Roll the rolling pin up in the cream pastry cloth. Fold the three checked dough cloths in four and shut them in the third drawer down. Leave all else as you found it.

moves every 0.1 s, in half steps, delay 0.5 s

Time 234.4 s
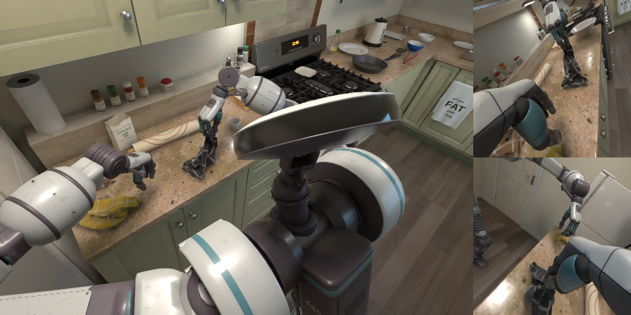C545 R475671461499600498429498429000t524549654i531561655m510563656e591663463 L420685400500600500486500401038t521471653i530413655m506413654e376623268

R481446499498508504500e484474509
R483448498498508504500
R484446500499508503500
R486446499498510504500
R484446500498510504500
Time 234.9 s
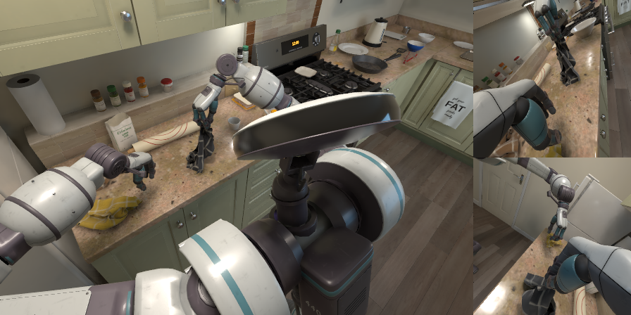C545 R471657460496600497423495436000t524549654i531561655m510563656e586658465 L420685400500600500486500401038t521471653i530413655m506413654e376623268

R486448499498510504500
R487450501499508503500
R488456500499508503500
R491466500
R494474501498504501500
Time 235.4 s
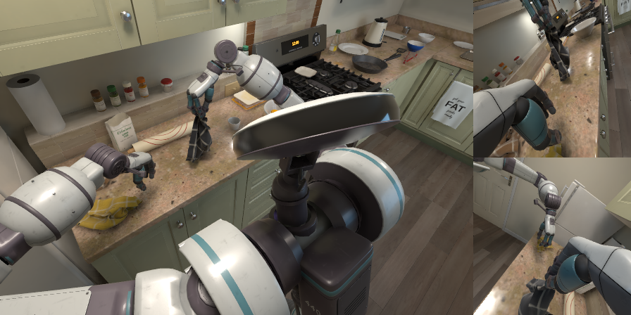C545 R466643460493600495419492443000t524549654i531561655m510563656e582652467 L420685400500600500486500401038t521471653i530413655m506413654e376623268

R497486499
hold
R500500500
hold
hold
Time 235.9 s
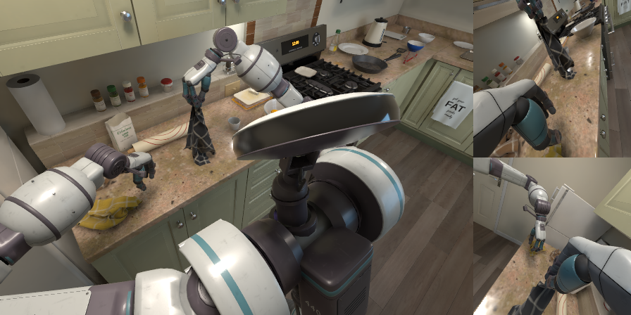C545 R463633460491599495416490447000t524549654i531561655m510563656e578647468 L420685400500600500486500401038t521471653i530413655m506413654e376623268

hold
hold
hold
hold
hold
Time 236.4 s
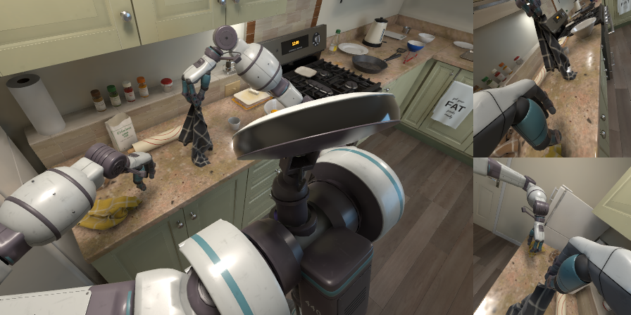C545 R463632460491599494415490448000t524549654i531561655m510563656e578647468 L420685400500600500486500401038t521471653i530413655m506413654e376623268

hold
hold
hold
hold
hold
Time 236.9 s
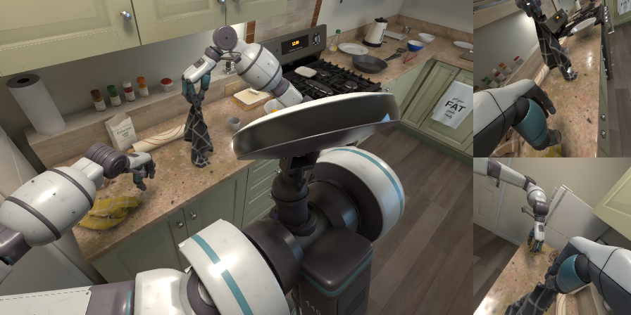C545 R463632460491599494415490448000t524549654i531561655m510563656e578647468 L420685400500600500486500401038t521471653i530413655m506413654e376623268

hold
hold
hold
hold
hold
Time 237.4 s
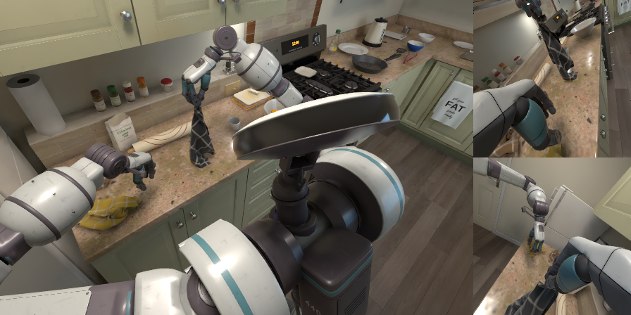C545 R463632460491599494415490448000t524549654i531561655m510563656e578647468 L420685400500600500486500401038t521471653i530413655m506413654e376623268

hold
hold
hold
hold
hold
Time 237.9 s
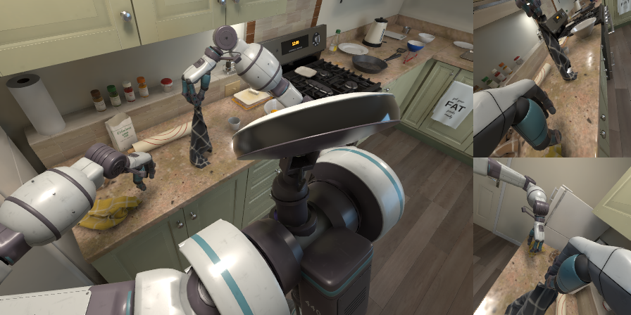C545 R463632460491599494415490448000t524549654i531561655m510563656e578647468 L420685400500600500486500401038t521471653i530413655m506413654e376623268

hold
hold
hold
R499498498
R491488496
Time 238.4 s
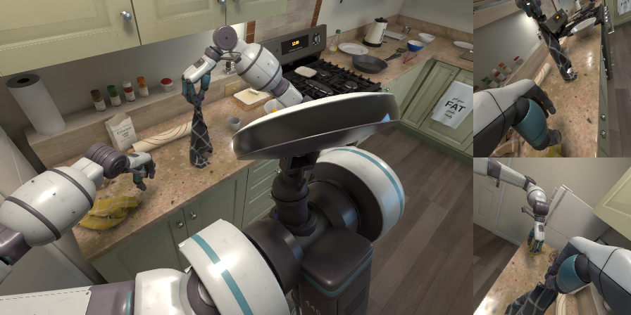C545 R463632460491599494415490448000t524549654i531561655m510563656e578647468 L420685400500600500486500401038t521471653i530413655m506413654e376623268

R480474493
R468462488
R458458482e458466503
R451460479
R448466477
R446478478
R444486479
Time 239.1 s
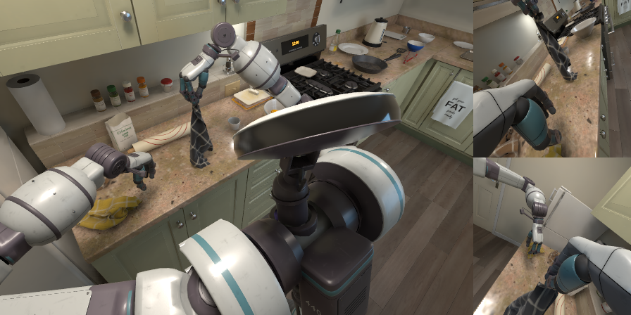C545 R460627459491599494415490448000t524549654i531561655m510563656e573644468 L421685400500600500486500401038t521471653i530413655m506413654e376623268

R443504477
R441520473
R449536478
R462546485
R486550496
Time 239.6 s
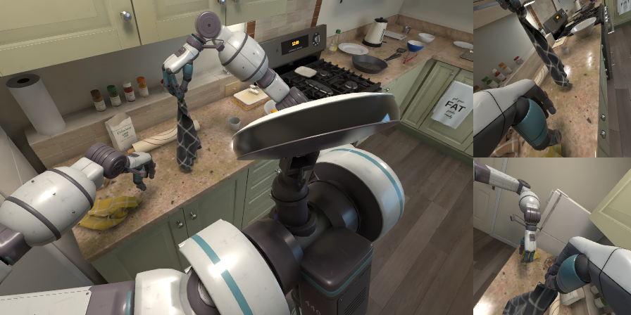C545 R446620453492599494415490448000t524549654i531561655m510563656e559637467 L420685400500600500486500401038t521471653i530413655m506413654e376623268

R510552506502500499500
R528552516e541526504
R537554520
R544554525502500499500
R547556526501500497500
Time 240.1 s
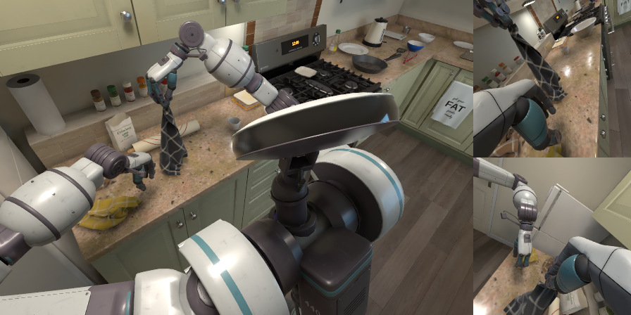C545 R435629448492600494415490448000t524549654i531561655m510563656e552642465 L420685400500600500486500401038t521471653i530413655m506413654e376623268

R547556526
R547556526501500497500
R546554524
R543552524
R542552522501500497500
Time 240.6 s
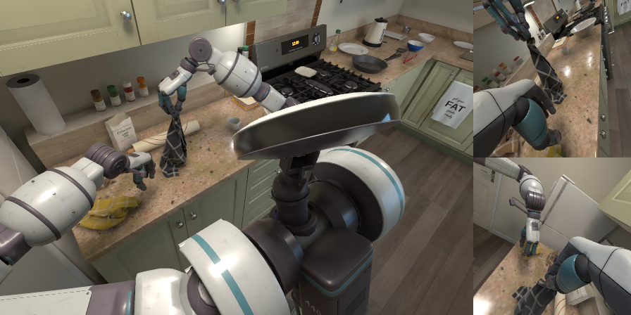C545 R444643454493600496415492448000t524549654i531561655m510563656e564650466 L420685400500600500486500401038t521471653i530413655m506413654e376623268

R541550523
R541550523501500497500
R541552523
R542550522501500497500e549514493
R543550524e551512492
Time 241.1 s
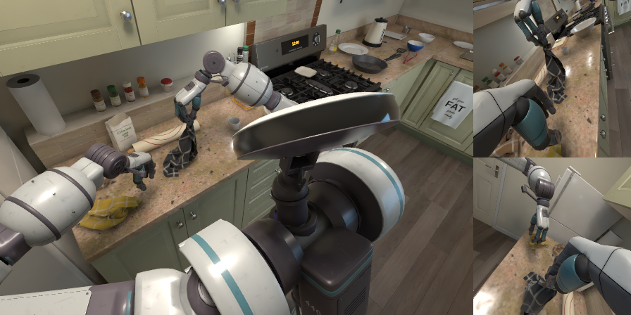C545 R455656460494600496415493448000t524549654i531561655m510563656e575656465 L420685400500600500486500401038t521471653i530413655m506413654e376623268

R543548524e548512491
R543548524
R545548523501500497500
R545546523
R545546523
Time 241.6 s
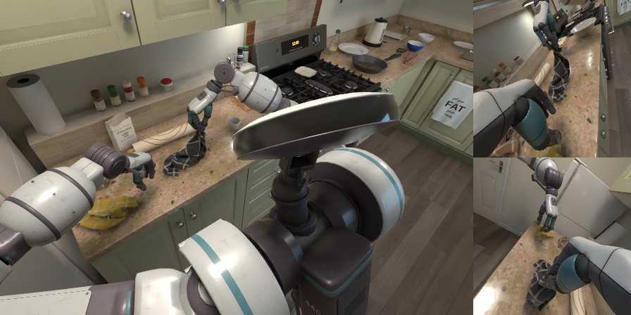C545 R467670466496600497415495448000t524549654i531561655m510563656e590662463 L420685400500600500486500401038t521471653i530413655m506413654e376623268

R546544524
R546544524501500497500
R547542526
R549540525
R549540525502500499500
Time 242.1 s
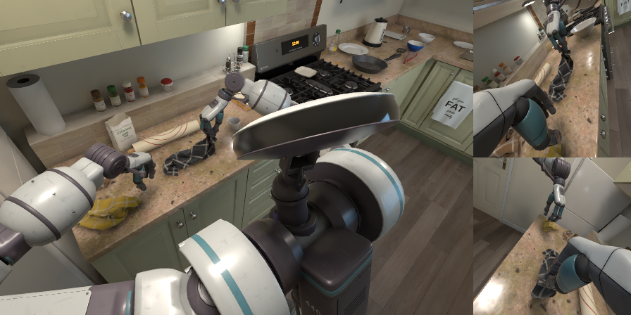C545 R479683473497600498415496448000t524549654i531561655m510563656e602666460 L420685400500600500486500401038t521471653i530413655m506413654e376623268

R550540527502500496500
R551540526e541494488
R551536526
R551536526502500499500
R549534525
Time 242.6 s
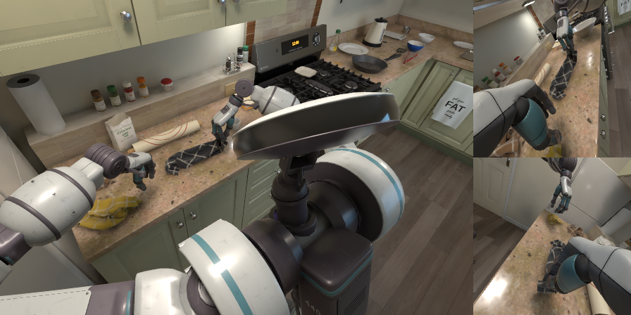C545 R491694479498600498415497448000t524549654i531561655m510562656e613668457 L420685400500600500486500401038t521471653i530413655m506413654e376623268

R544528521501500497500
R535520517
R526516513
hold
R504502502
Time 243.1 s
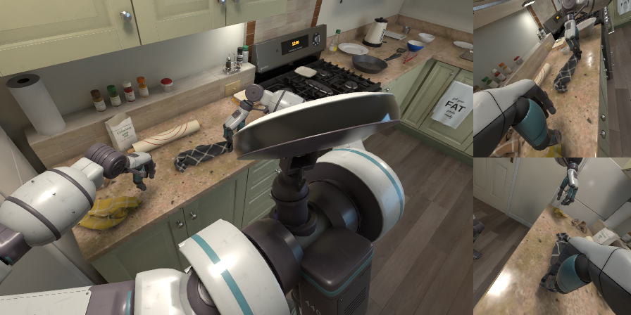C545 R504704486499600500415499448000t524549654i531561655m510562656e623667453 L420685400500600500486500401038t521471653i530413655m506413654e376623268

R500498500502500499500
hold
hold
L501500502t500498500
L506500510500504500500t500497500i500501500
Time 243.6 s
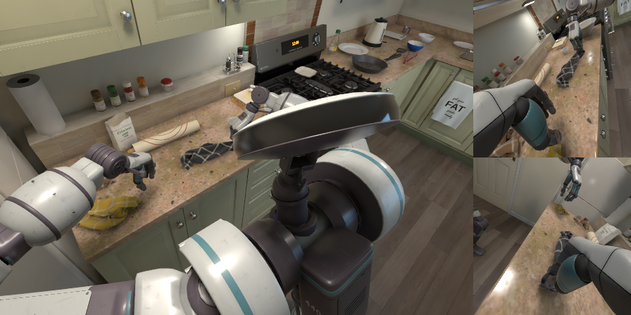C545 R510707489500600500415500448000t524549654i531561655m510562656e626667452 L420685400500600500486500401038t521471653i530413655m506413654e376623268

L511500519500506500500t500493499i500504500m500502500
L518502531500508500500t500499500i500501500m501500500
L524504542500512500500i500501500m500502500
L529506550500514500500
L532506556500516500500
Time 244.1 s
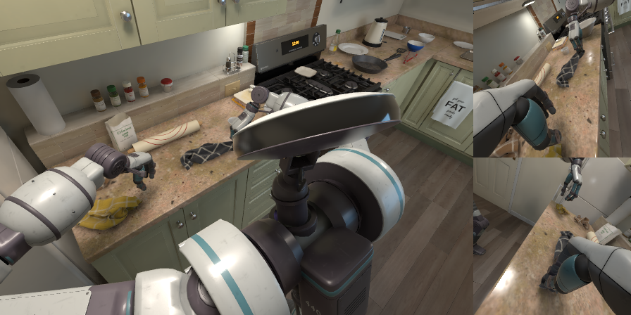C545 R510707489500600500415501448000t524549654i531561655m510562656e627667452 L421685401500600500485500401036t521470653i530413655m506413654e376623269

L530508557500516500500e498498570
L529512555500516500500e500498569
L529512555500516500500
L527514556501516502500
L524514555501516502500
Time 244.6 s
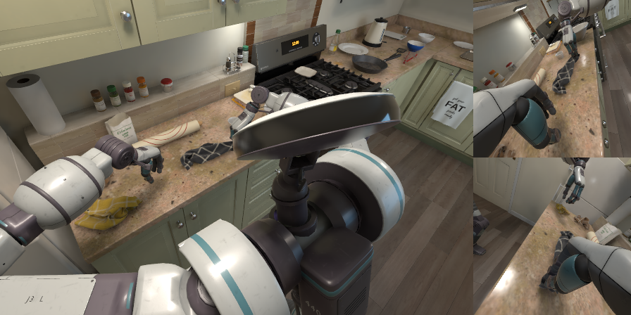C545 R510707489501600500415501448000t524549654i531561655m510562656e626667452 L427686412500600500474500403033t521468653i530415655m506415654e375624282

L523518553500516500500
L525518552502516499500
L523518553502516499500e511508560
L521520553500518500500
L521524553500518500500
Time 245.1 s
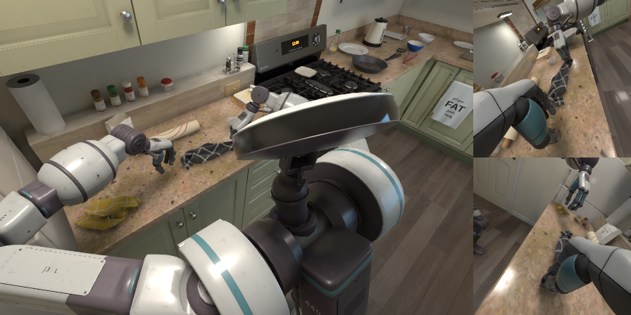C545 R510707489501600500415501448000t524549654i531561655m510562656e627667452 L434689426499600499460499408033t521468653i530415655m506415654e376625301

L518528547502518499500
L515528542503516501500
L510520534503514501500
L508516523500510500500
L504508511
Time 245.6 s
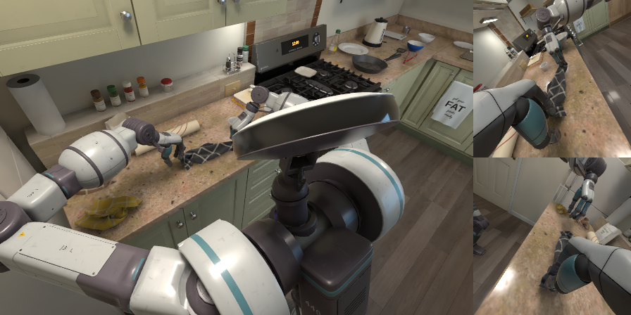C545 R510707489501600500415501448000t524549654i531561655m510562656e627667452 L440694440500600499447499416033t521468653i530415655m506415654e379628317

hold
hold
hold
hold
hold
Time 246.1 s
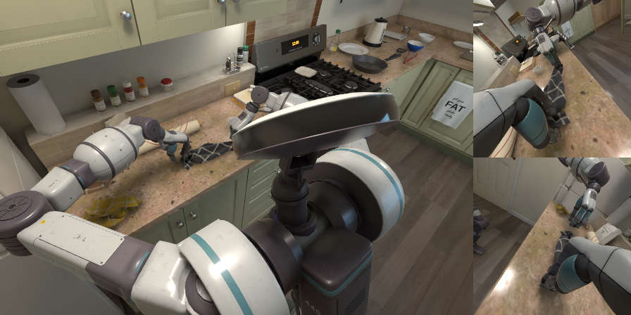C545 R510707489501600500415501448000t524549654i531561655m510562656e626667452 L442699448500600499438499422033t521468653i530415655m506415654e382633325

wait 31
L504500502500504500500t500502500i500499500m500498500
L505502504500508500500t500503500i500498500m500497500
L508504507500514500500
L510506506500518500500e507504517
L511508507500522500500i500499500
L511510507500522500500
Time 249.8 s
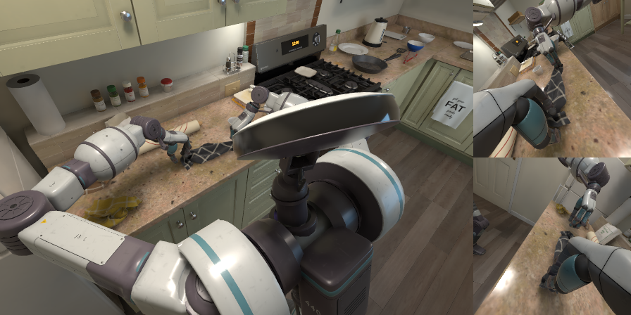C545 R510707489500600500415500448000t524549654i531561655m510562655e627667452 L443699448500600500438500422033t521468653i530415655m506415654e382633326

L513518507500524500500
L509518508500524500500
L508520507500524500500
L507522505500524500500
L506522506500518500500
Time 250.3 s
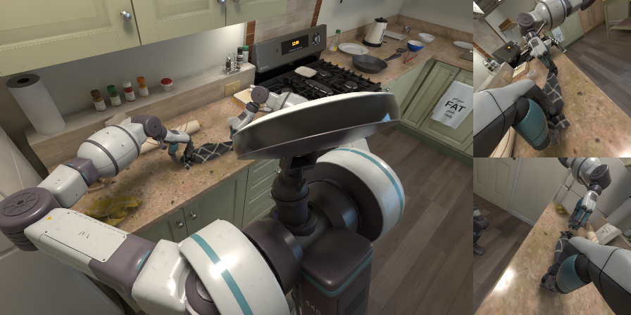C545 R510707489500600500415501448000t524549654i531561655m510562655e626667452 L445701449500600500426500432038t521471653i530413655m506412654e384636331

L505526504498510501500
L504530502498504501500e506508510
L503532501e503508505
L501528502
L501520502
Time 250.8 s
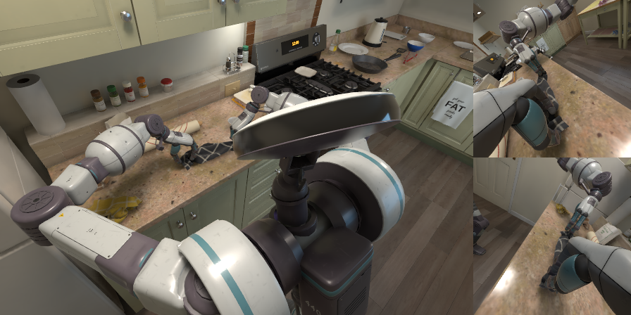C545 R510707489501600500415501448000t524549654i531561655m510562655e626667452 L447706451500600500414500449038t521471653i530413655m506412654e387642336

L500510500
hold
hold
hold
hold
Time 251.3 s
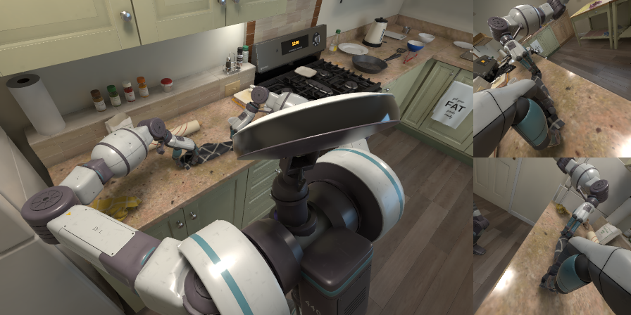C545 R510707489500600500415501448000t524549654i531561655m510562655e627667452 L448713452500600499412500452038t521471653i530413655m506412654e388645338

L500502500
L500504500
L500506500
hold
L500504500
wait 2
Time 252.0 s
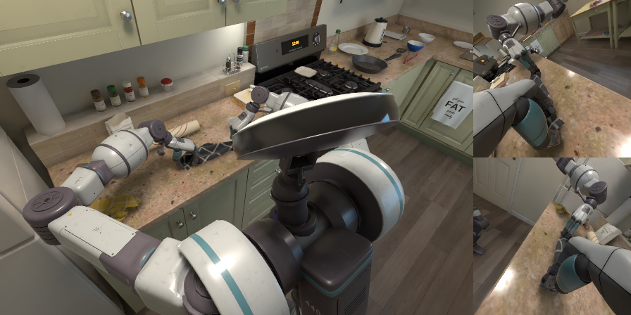C545 R510707489500600500415500448000t524549654i531561655m510562655e627667452 L448714452500600500412500452038t521471653i530413655m506412654e388645338

hold
Lt500498500i500501500m500501500
L498502501t500495500i500505500m500504500
L498504501
L500504500t500495500i500505500m500504500
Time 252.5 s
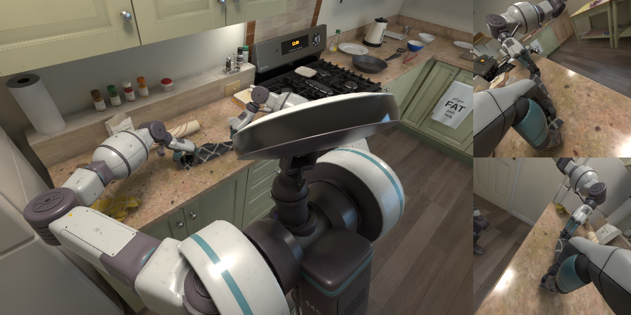C545 R510707489500600500415500448000t524549654i531561655m510562655e627667452 L448715452500600500412500452038t521471653i530413655m506412654e388645338

L500504500t500496500i500505500m500504500
Lt500496500i500505500m500504500
L500502500t500496500i500505500m500504500
Lt500496500i500505500m500504501
L500504500t500496500i500505500m500504501
Lt500496500i500506500m500504501
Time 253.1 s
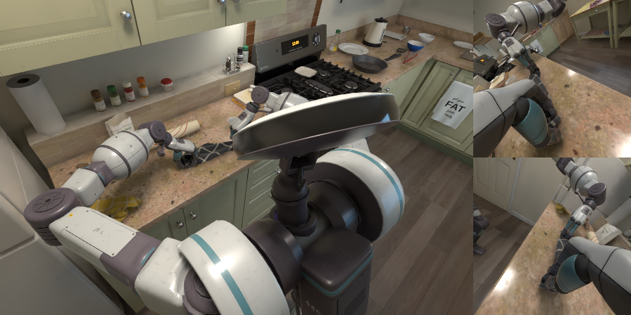C545 R510707489500600500415500448000t524549654i531561655m510562655e627667452 L448715452500600500412500452028t521466653i530418655m506417654e388646338

Lt500496500i500506500m500505500
Lt500496500i500506500m500505500
Lt500496500i500506500m500505500
Lt499496500i500506500m500504501
Lt499495500i500507499m500504500
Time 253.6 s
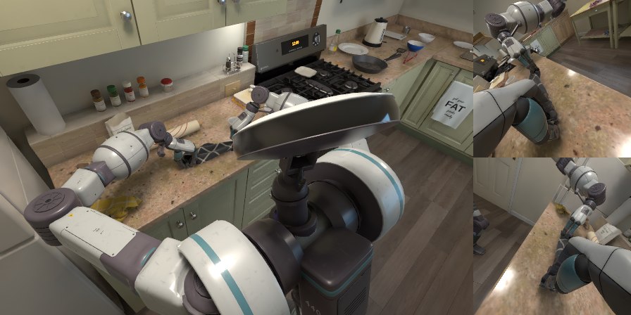C545 R510707489500600500415500448000t524549654i531561655m510562655e627667452 L448716452500600500412500452016t522461653i530425655m506422654e388646338

Lt500495500i500507499m500504500
Lt500494500m500505500
Lt500498499i500503499
L497504499m500505500
L497504499m500506500
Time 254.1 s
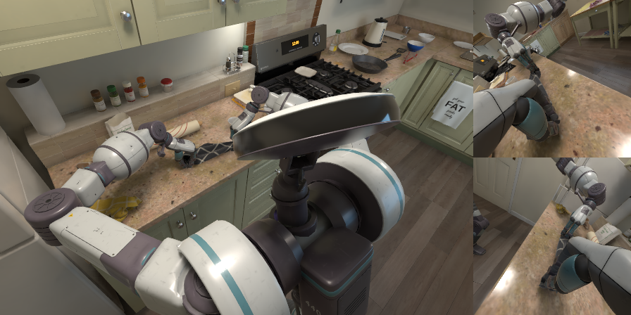C545 R510707489500600500415500448000t524549654i531561655m510562655e627667452 L448716452500600500412500452002t522455654i530434655m506430654e388646338

Lt501490498i499507498m500501499
Lt502477492i499515494m501503497
L500504500500500500500t504465486i498523490m501507495
L500502500t505461483i498526488m501510495
L500502500
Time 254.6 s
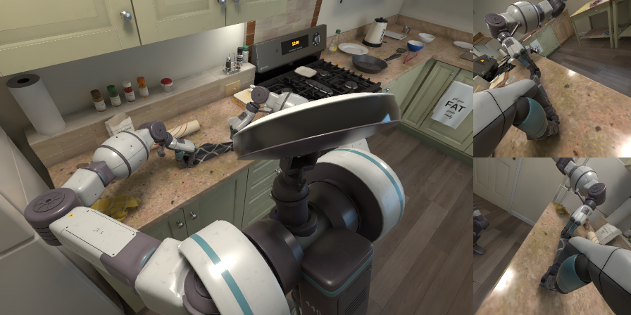C545 R510707489500600500415500448000t524549654i531561655m510562655e627667452 L448715452500600500412500452000t521455654i530435655m506436655e388646338

Lm501510495
L500504500
hold
hold
hold
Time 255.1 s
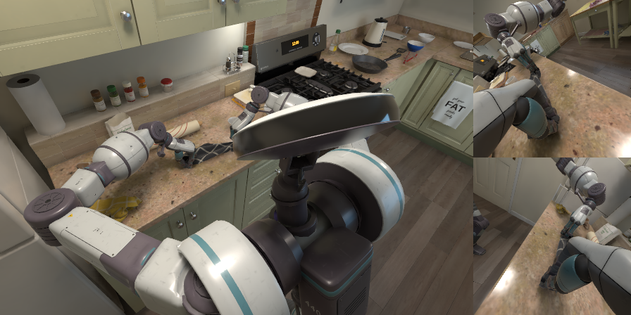C545 R510707489500600500415500448000t524549654i531561655m510562655e627667452 L448716452500600500412500452000t520451653i532437655m506436654e388646338

hold
L498504501
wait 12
L496496498
L494490494
L492482491
L491474489
L491464489
L494462490
L498462492500496500500e492476491
L502462495500492500500e492472491
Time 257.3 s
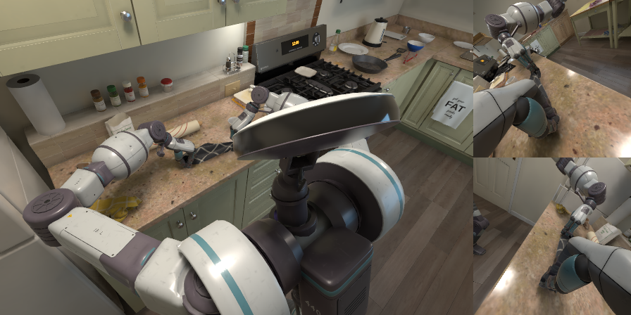C545 R510707489500600500415500448000t524549654i531561655m510562655e627667452 L448715451500600500412500452000t520451653i531437655m506436654e388646337

L502458496500490500500e492472491
L505460497499488498500e492476491
L504462500499488498500
L504466500500488500500
L504474500500492500500
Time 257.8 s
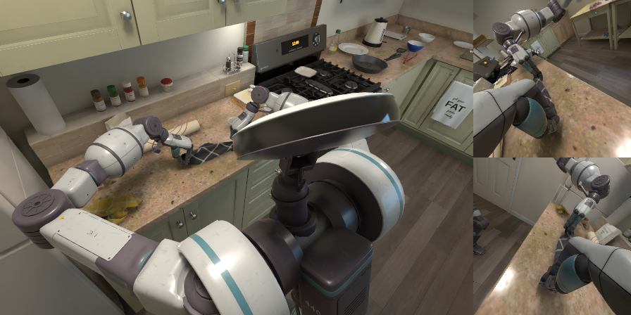C545 R510707489500600500415500448000t524549654i531561655m510562655e627667452 L446705448500600500413500450000t520451653i531437655m506435654e385640333

L505480502500494500500
L503490501
hold
hold
hold
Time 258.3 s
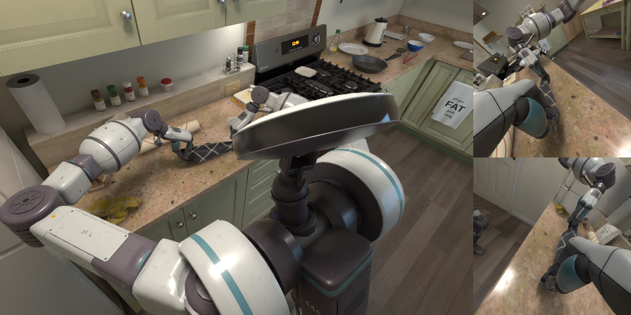C545 R510707489500600500415500448000t524549654i531561655m510562655e627667452 L447695448500600500419500442000t520451653i531437655m506435654e384634331

hold
hold
hold
hold
hold
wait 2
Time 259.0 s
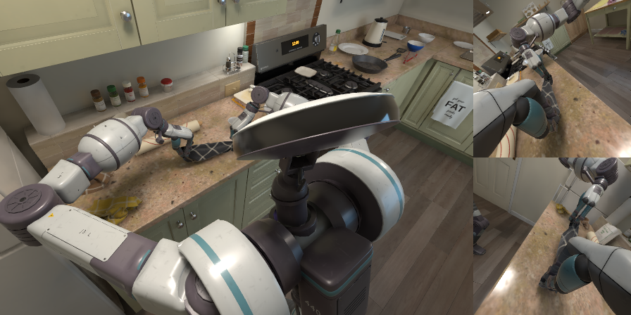C545 R510707489500600500415500448000t524549654i531561655m510562655e627667452 L448694448500600500420500440000t520451653i531437655m506435654e384634331

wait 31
R497490499 L496494498
R495478498 L493486495500498500500
R491464496 L489474493
R489456493498498501500 L486468487
R484446493 L483462487500498500500
R482442492 L480460486e491476480
R480442493 L478456485499498498500e491474480
R480440493500498500500 L478458485499498498500
R479440491 L479456484500498500500
R479440491 L478456485500498500500
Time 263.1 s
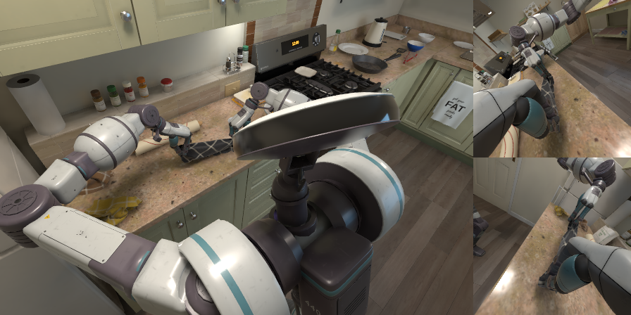C545 R509700488500600500415500447000t524549654i531561655m510562655e625665453 L445689446500600500420500440000t520451653i531437655m506435654e383632329

R479442491e476480514 L477456483500498500500
R476442490e474478515 L478456485500496500500
R474442491500498500500 L477454483
R474446491 L475456484
R473444492 L474454487500498500500
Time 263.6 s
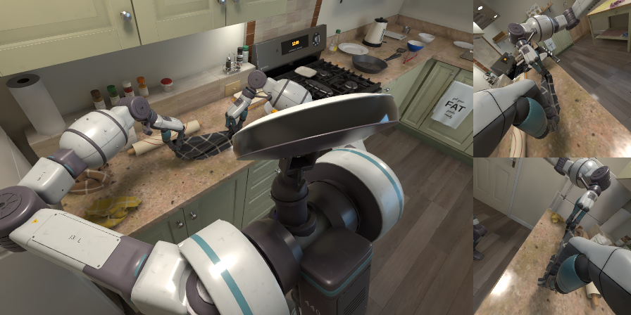C545 R503683486500600500416500446000t524549654i531561655m510562655e618662457 L440677442500600500421500438000t520451653i531437655m506435654e380626323

R472444491 L474454487e496474481
R470444492 L473452485500496500500
R469444490500498500500 L473452485
R469446490 L473454485497498499500
R467448491 L473454485497498499500
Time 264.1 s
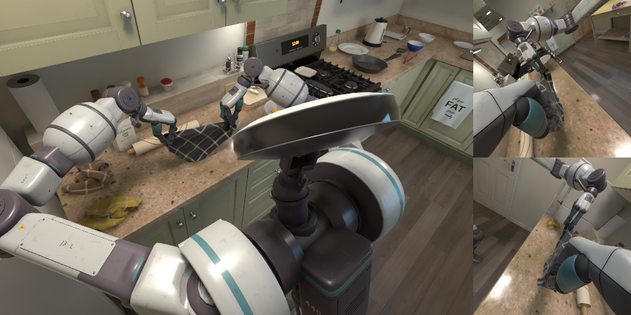C545 R497668483500600500416500445000t524549654i531561655m510562655e610657461 L433665438500600500423500437000t520451653i531437655m506435654e379621317

R468452493 L474456487500496500500
R473456492 L477460488
R478466494 L481468490e499482489
R484476495e483484507 L487478493
R492488498 L495490498
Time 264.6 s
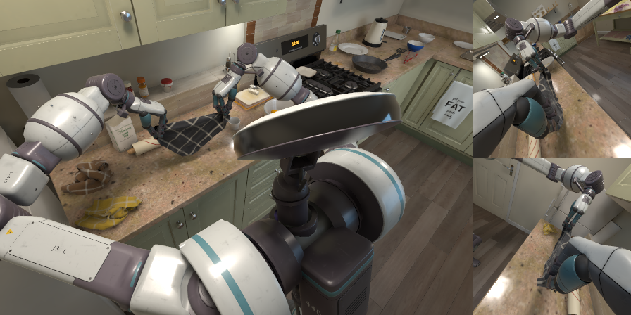C545 R489654481500600500417500445000t524549654i531561655m510562655e599652465 L426653434501600500424500435000t520451653i531437655m506435654e378616313

R498492501501500502500
hold
L500500500
R500500500
hold
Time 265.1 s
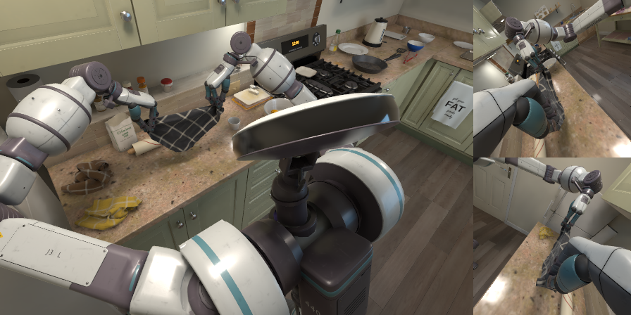C545 R483645479500600500417500445000t524549654i531561655m510562655e593648467 L421645432501600500425501434000t520451653i531437655m506435654e378613310

hold
hold
hold
hold
hold
hold
